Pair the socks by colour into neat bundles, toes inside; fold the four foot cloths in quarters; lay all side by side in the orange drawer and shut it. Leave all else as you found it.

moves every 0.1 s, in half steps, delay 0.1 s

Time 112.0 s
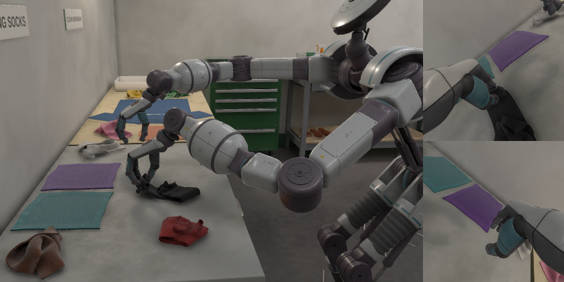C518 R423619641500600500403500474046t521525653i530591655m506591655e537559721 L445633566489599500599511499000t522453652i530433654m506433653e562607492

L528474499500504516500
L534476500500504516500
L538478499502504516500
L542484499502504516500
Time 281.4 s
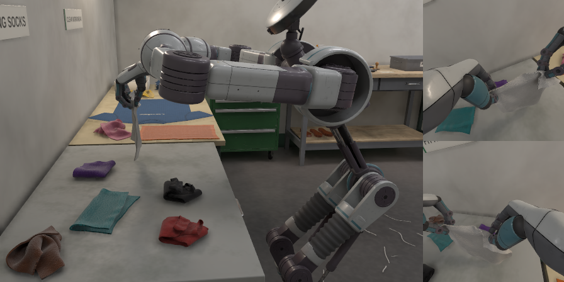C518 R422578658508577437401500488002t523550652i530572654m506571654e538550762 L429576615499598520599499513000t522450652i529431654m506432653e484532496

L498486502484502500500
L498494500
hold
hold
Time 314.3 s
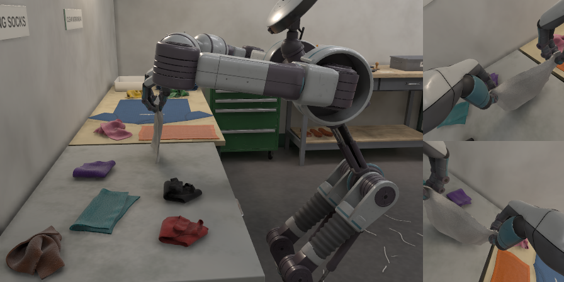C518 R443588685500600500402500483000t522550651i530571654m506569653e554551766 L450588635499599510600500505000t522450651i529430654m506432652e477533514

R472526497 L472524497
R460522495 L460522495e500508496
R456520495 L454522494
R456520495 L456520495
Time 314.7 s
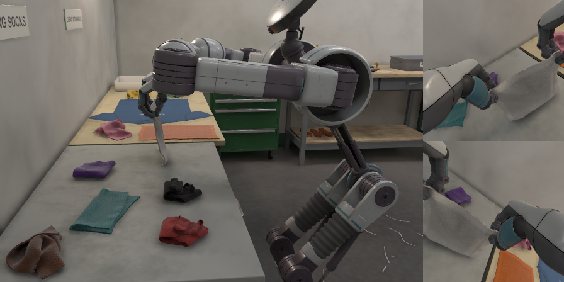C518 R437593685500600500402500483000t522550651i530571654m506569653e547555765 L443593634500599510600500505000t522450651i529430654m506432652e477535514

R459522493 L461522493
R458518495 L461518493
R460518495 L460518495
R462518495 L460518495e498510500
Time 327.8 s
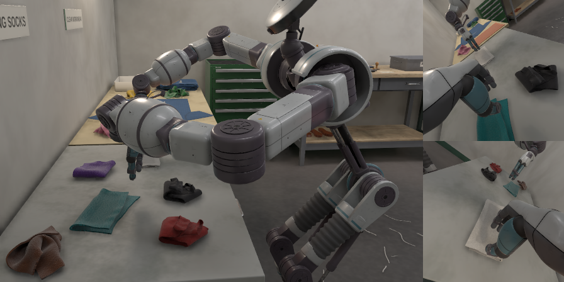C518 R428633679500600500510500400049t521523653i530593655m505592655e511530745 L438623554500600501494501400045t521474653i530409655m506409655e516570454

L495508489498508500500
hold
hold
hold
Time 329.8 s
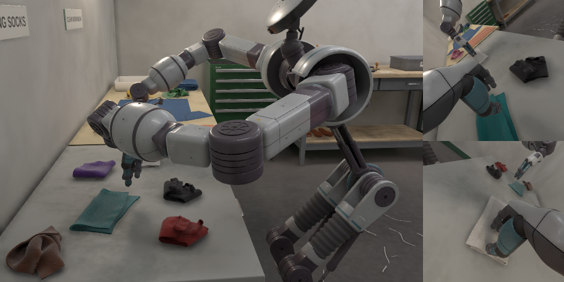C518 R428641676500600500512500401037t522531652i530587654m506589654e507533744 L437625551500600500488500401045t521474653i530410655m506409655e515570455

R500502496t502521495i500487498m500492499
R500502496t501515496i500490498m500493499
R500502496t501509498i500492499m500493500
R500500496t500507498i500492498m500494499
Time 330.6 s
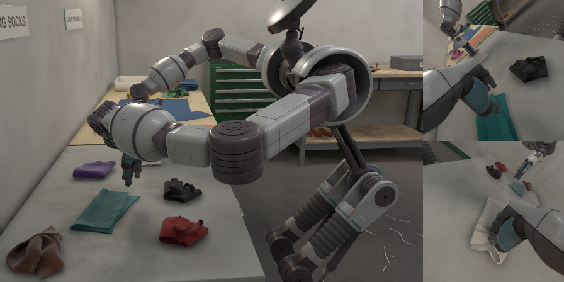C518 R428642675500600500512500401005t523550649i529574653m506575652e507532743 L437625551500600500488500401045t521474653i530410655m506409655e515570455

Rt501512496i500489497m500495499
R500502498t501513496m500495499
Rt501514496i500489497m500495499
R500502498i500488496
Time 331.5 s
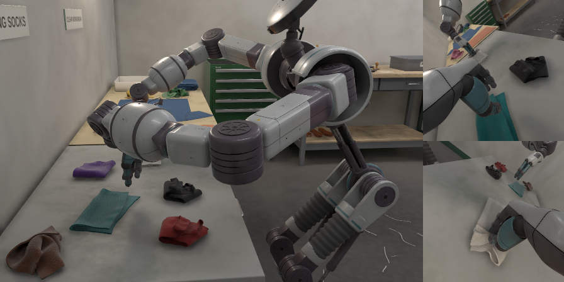C518 R428641674500600500512500401002t523550651i530573654m506571653e507532743 L437625551500600500488500401045t521474653i530410655m506409655e515570455

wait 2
Rt501517494
Rm500494498
hold
Ri499486495
hold
Rm500494497
Rt501518493
R500504500
R500502498i499485495
R500494498504500500500
R500486496506500501500m501494498
R501480494506500501500
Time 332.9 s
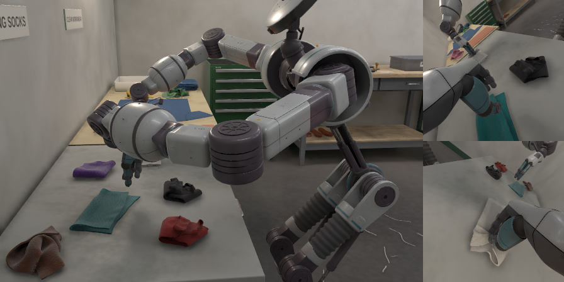C518 R428640673500600501512501401002t523549651i530572654m505571653e507531743 L437625551500600500488500401045t521474653i530410655m506409655e515570455

R500478496506500501500m501493497
R498476496506500501500m500493497e497474492
R500478496506500499500
R501478494506500499500t501519493i500485494
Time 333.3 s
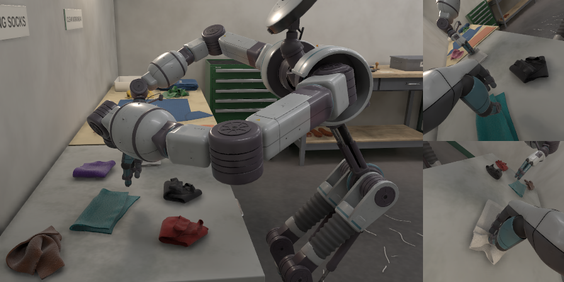C518 R428636673499600505512506401002t523549651i530572654m506570653e507526741 L437625551500600500488500401045t521474653i530410655m506409655e515570455

R500478496506500501500
R500478496506500501500
R500480496506500501500
R500486496
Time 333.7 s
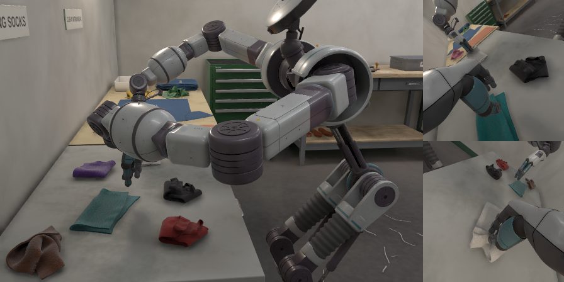C518 R429631672499600510512510401001t523549652i530572654m506570653e507522741 L437625551500600500488500401045t521474653i530410655m506409655e515570455

Rt501520492
hold
hold
hold
hold
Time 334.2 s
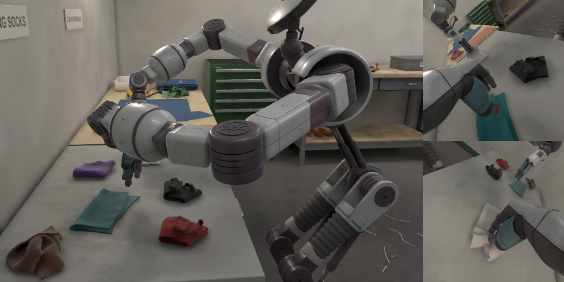C518 R429630672499599511512511401001t523549652i531572654m506570653e507521741 L437625551500600500488500401045t521474653i530410655m506409655e515570455

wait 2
R500516502496500500500
R500530504492500499500
R499538506490500499500
R499534506490500499500
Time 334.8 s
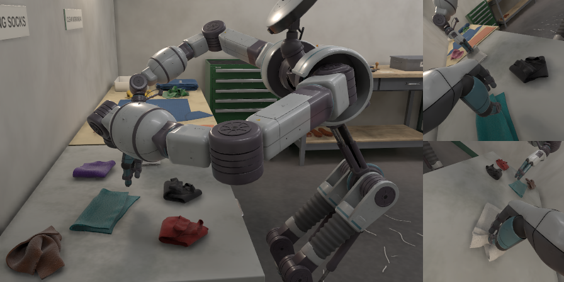C518 R428634672499600507512507401001t523549652i531572654m506570653e507526741 L437625551500600500488500401045t521474653i530410655m506409655e515570455

R500528504490500499500
R500522504492500499500
R500516502
R500508504498500502500t501517494i499486495m501494498
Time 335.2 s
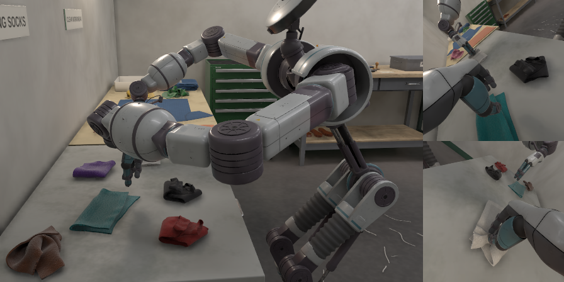C518 R428640673500600501512501401001t523549652i531572654m506570653e506531742 L437625551500600500488500401045t521474653i530410655m506409655e515570455

Rt500514495i499488496m501495498
R500502504t500512496i499489496m500496498
R500500504t500508497i499492497m500498499
R500500504t499500500i499497499m500501500
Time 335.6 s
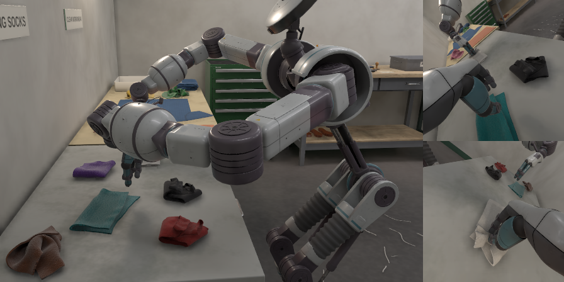C518 R428640673500600500512500401001t523549652i530572655m506570654e507531743 L437625551500600500488500401045t521474653i530410655m506409655e515570455

R500500504t499491501i500504500m500506501
R500500504t499494501i500501500m500503500
R500500504t499491501i500505500m500506500
R500500504t499496501i500502500m500502500
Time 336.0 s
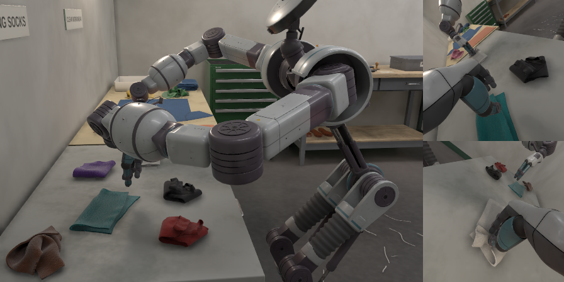C518 R428640674500600500512500401011t522542653i530574654m506574654e507531743 L437625551500600500488500401045t521474653i530410655m506409655e515570455

R500500504t500495500i500505500m500505500
R499500506t500499500i500502500m500501500
R499500506t500496500i500504500m500504500
R499500506t500499500i500501500m500501500
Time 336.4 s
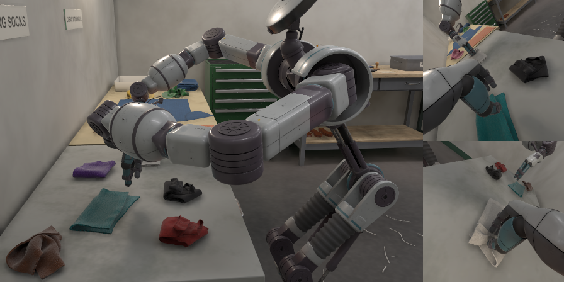C518 R428640675500600500512500401020t521538653i530578654m506578654e508532744 L437625551500600500488500401045t521474653i530410655m506409655e515570455

R500498504t500496500i500504500m500505500
R499498506t500499500i500501500m500501500
R499498506t500495500i500505500m500504500
R499496508498500498500t500493500i500507500m500506500
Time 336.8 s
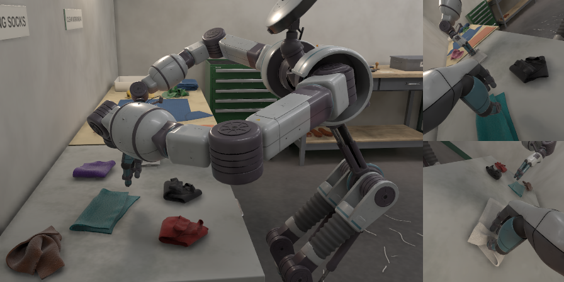C518 R428640676500600500512500401026t521535653i530581654m506581654e508532744 L437625551500600500488500401045t521474653i530410655m506409655e515570455

R499488510494500499500t500490500i500510500m500510500
R498480514490500499500i500507500
R498474516488500499500 L500500500
R498472514488500499500
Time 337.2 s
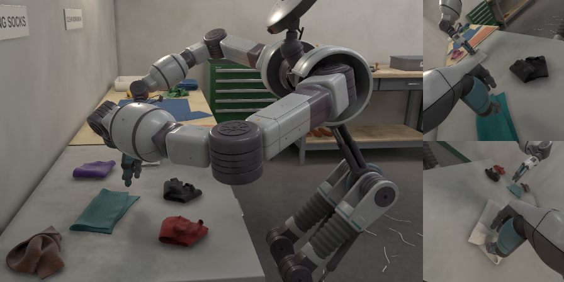C518 R428636678501600495512495401045t521525653i530591654m506591654e511533746 L437625551500600500488500401045t521474653i530410655m506409655e515570455

R499482508
hold
hold
hold
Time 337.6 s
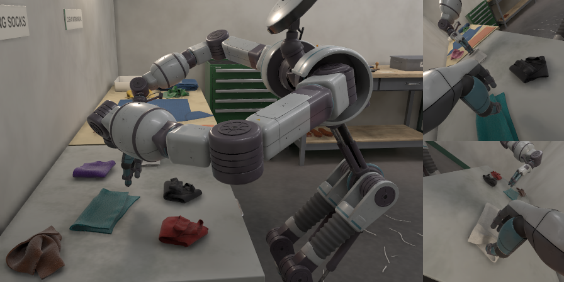C518 R427633680501600491512491401046t521525653i530591654m506592654e512534747 L437625551500600500488500401045t521474653i530410655m506409655e515570455

R504486468506500501500t501499500i500501500m500501500
R508474434512500501500e484458480
R510474417514500502500t500495500i500505500m500505500
R512484419512500501500t500498500i500501500m500501500
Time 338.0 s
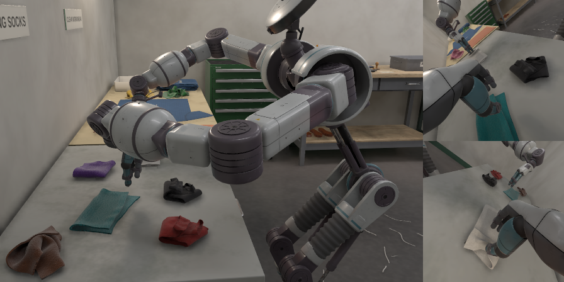C518 R428630671500600496512496401048t521524653i530592654m506592654e509527743 L437625552500600500488500401045t521474653i530410655m506409655e515570455

R512494421510500501500t500496500i500504500m500504500
R509502423508500501500t500499500i500501500m500501500
R512508421506500501500t500495500i500505500m500504500
R512512421504500500500t500499500i500501500m500501500e461478457
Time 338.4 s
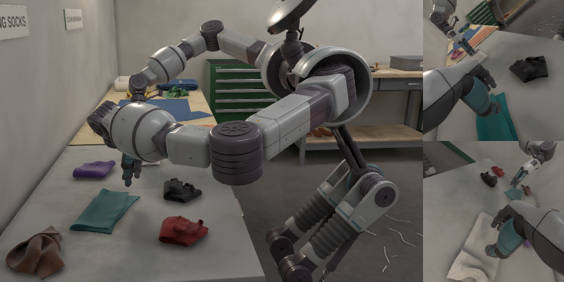C518 R431629654500600504512504401055t521520653i530596654m506596654e501521735 L437625551500600500488500401045t521474653i530410655m506409655e515570455

R514518419502500500500t500496500i500504500m500504500e459484455
R513524425t500494500i500506500m500506500e462498461
R508518455t500493500i500507500m500507500e478506479
R502506486e494510497
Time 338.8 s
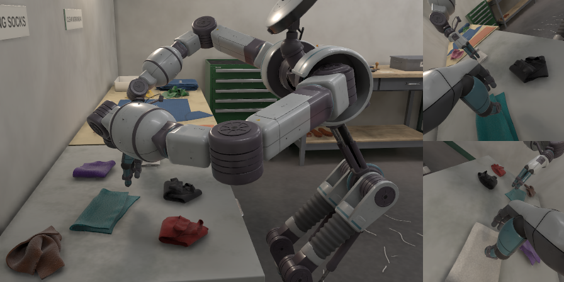C518 R433633638500600506512506401066t521515653i530602655m505602654e494519727 L437625551500600500488500401045t521474653i530410655m506409655e515570455

Re502508504
R502498502
R500500500
R500510498
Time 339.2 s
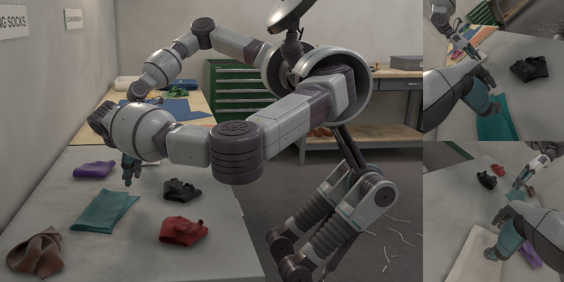C518 R434633638500600506512506401072t521512653i530605654m505605654e494520728 L437625551500600500488500401045t521474653i530410655m506409655e515570455

R500522500502500500500
R500528500
R500528500
R500528500
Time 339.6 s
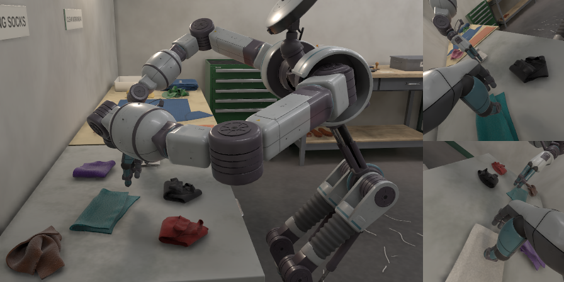C518 R433638637500600506512507401073t521512653i530605654m505605654e492522726 L437625551500600500488500401045t521474653i530410655m506409655e515570455

R500524500t501502500i500498500m500498500
R500516504
R499506508t500503500
R499502510t500501500m501500500
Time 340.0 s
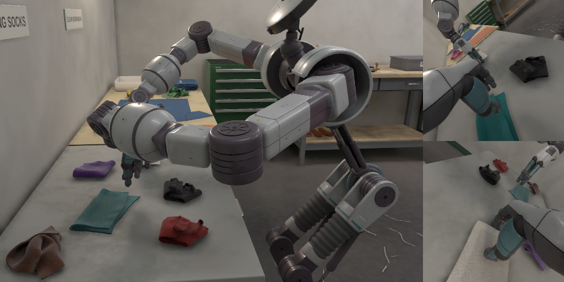C518 R433642638499600506512506401070t521513653i530603654m505603654e492524727 L437625551500600500488500401045t521474653i530410655m506409655e515570455

R499502510t500505500i500497500m500499500
R499502510t501512500i500492500m500496500
R499502510t501521498i500486499m500492499
R499502510t502524496i500483498m500490499
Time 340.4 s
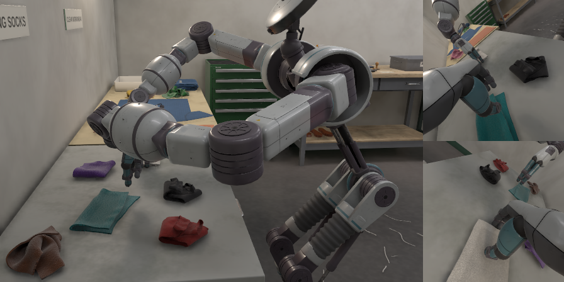C518 R433642640499600506512506401058t522521653i530598654m506601654e492525728 L437625551500600500488500401045t521474653i530410655m506409655e515570455

R499502508t501521495i500485497m500489498
R499502508t501512497i500490498m500491499
R499502508t500502500i500496500m500494500
R499502506t499496502i500501501
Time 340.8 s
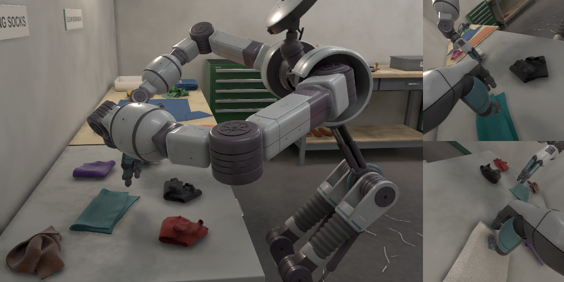C518 R433642642499600506512506401022t523543649i530581652m506588653e493525729 L437625551500600500488500401045t521474653i530410655m506409655e515570455

R499502506t499494503i500501502m500498501
R499502506t499494502i500501501
R499502506t499497502m500498501
R499502506t500498501i500499500
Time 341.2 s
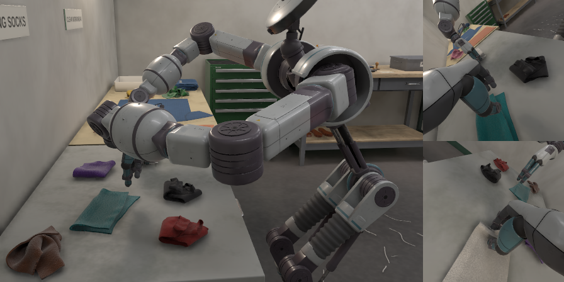C518 R433642643499600506512506401026t522539651i530583654m506586654e494526729 L437625551500600500488500401045t521474653i530410655m506409655e515570455

R499502506t500499501m500498500
R499504506t500504499i500495499m500496499
Rt501507498i500493499m500496499
R500504504t501513496i500490497m500494498
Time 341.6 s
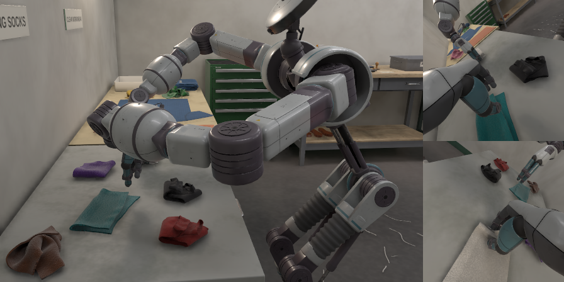C518 R433642644499600506512506401021t522540652i530580653m506583654e494526730 L437625551500600500488500401045t521474653i530410655m506409655e515570455

Rt501515496i500490498m500494499
R500502502t501515496i499491498m500494499
Rt501513496i499491498
Rt501514496i499490497m500495499
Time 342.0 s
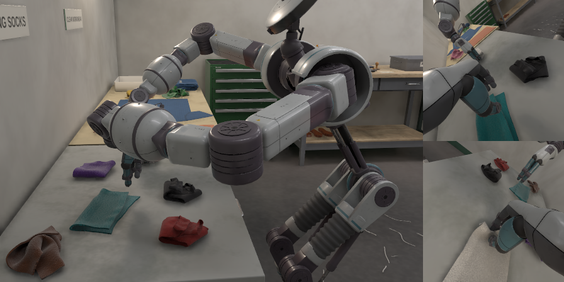C518 R433642644499600506512507401009t522547650i530575653m506578653e494526730 L437625551500600500488500401045t521474653i530410655m506409655e515570455

Rt502515495i500489497m500495499
Ri500489497m500495499
Ri500488496m500494498
Rt502516494i500487496
hold
hold
Rm501495498
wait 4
R500488504496500500500
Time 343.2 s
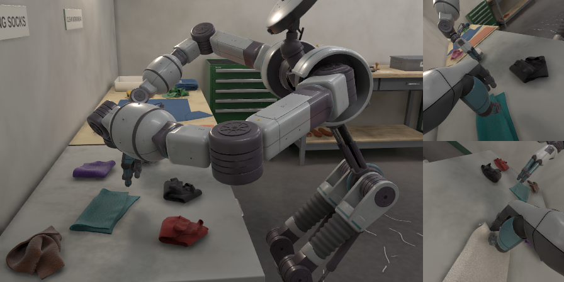C518 R433642644499600506512506401007t522547651i530574653m506575653e494526730 L437625551500600500488500401045t521474653i530410655m506409655e515570455

R499474510492500499500
R499468512490500499500
R498468514490500499500
R498470516488500499500
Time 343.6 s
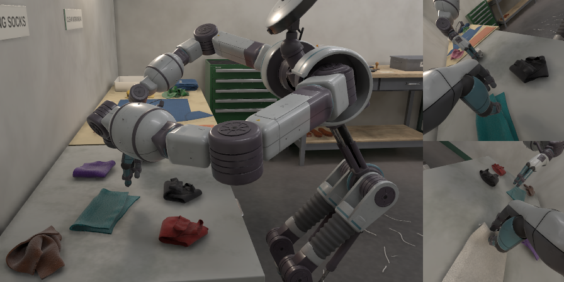C518 R432636647500600500512500401007t523547651i530574654m506575653e499527735 L437625551500600500488500401045t521474653i530410655m506409655e515570455

R498472516486500498500
R496474520484500498500
R495474524482500498500
R497474528480500498500
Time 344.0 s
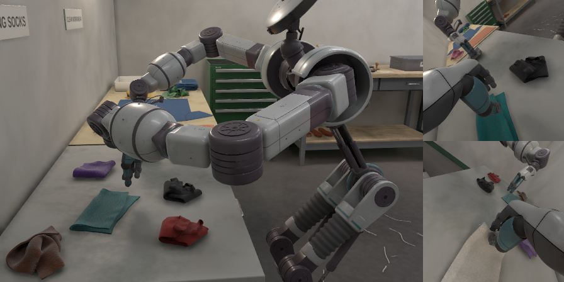C518 R432630650501599489512489401007t523548650i530575654m506575653e505532741 L437625551500600500488500401045t521474653i530410655m506409655e515570455

R496476530480500498500e532540532
R496482534480500496500m500495498
R496490534480500496500
R494496532482500498500
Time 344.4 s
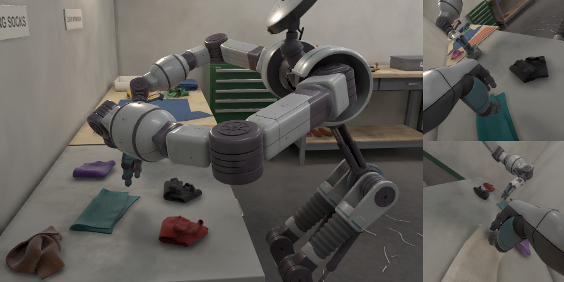C518 R431626656503597474512474404006t523548650i530575654m506575653e511539747 L437625551500600500488500401045t521474653i530410655m506409655e515570455

R496500532484500498500
R498506534484500498500i499486495
R496510536486500498500
R496512536488500499500t501515495
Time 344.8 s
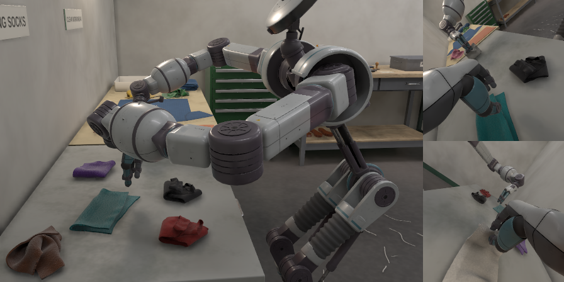C518 R430626663504593463512463408006t522549650i529575654m506575653e514544749 L437625551500600500488500401045t521474653i530410655m506409655e515570455

R496512534488500499500
R496514532488500499500e505530505
R494516530490500499500t502515495m500494498e505538505
R496520530494500497500i500485495e509534505
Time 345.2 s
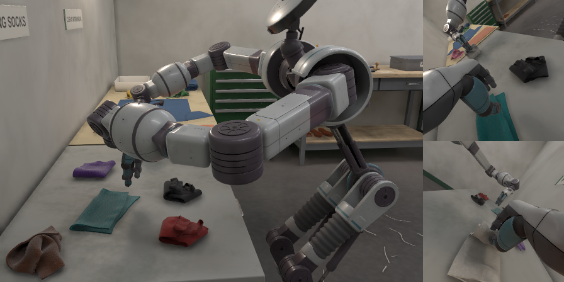C518 R429629670505589456511455411006t522549650i529576654m506575653e515550750 L437625551500600500488500401045t521474653i530410655m506409655e515570455

R497522528494500499500e504534502
R497522524494500499500t502515495e502528500
R497524522496500500500i500484494m501493497e504526500
R498514514498500500500
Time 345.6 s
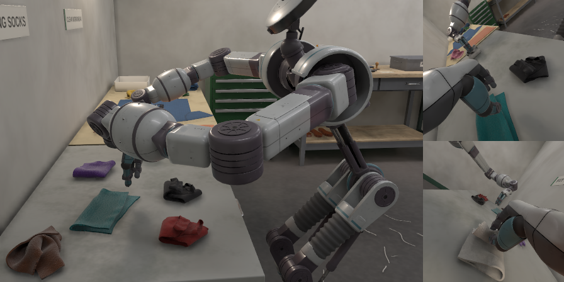C518 R429634675506588452511452413006t522550650i530576655m506575654e516556751 L437625551500600500488500401045t521474653i530410655m506409655e515570455

Rt502515494
hold
hold
hold
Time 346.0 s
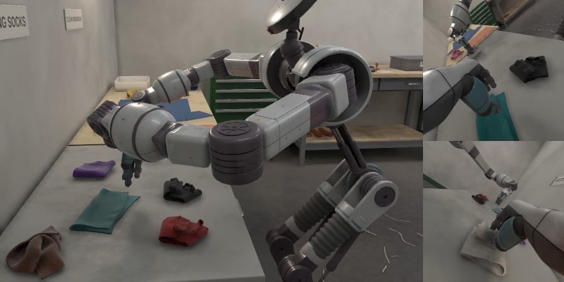C518 R429634676506588452511452413006t523550650i530576655m506575654e516557751 L437625551500600500488500401045t521474653i530410655m506409655e515570455

R500502500t501512496i499486495m500494498
R500502502502500500500t500507498i499489497m500496499
R500502502t500505499i500490497
R500502504504500500500t500501500i500493498m500498499
R500502504506500501500t499496501i500497499m500500499
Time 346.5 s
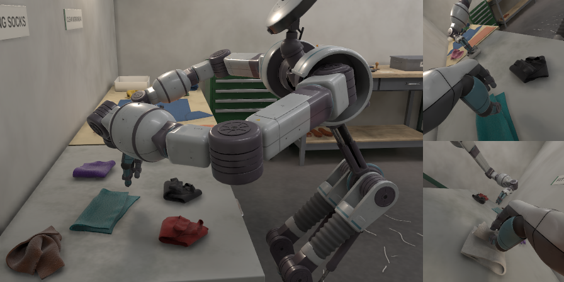C518 R429635676506588453511453412007t522548651i530576655m506575654e516556751 L437625551500600500488500401045t521474653i530410655m506409655e515570455

R499500506508500501500t499489502i500504500m500505500
R499500508510500501500t499493501i500501500m500501500
R499500510514500502500t500491501i500505500m500504501
R499500512516500502500t500497500i500501500m500501500
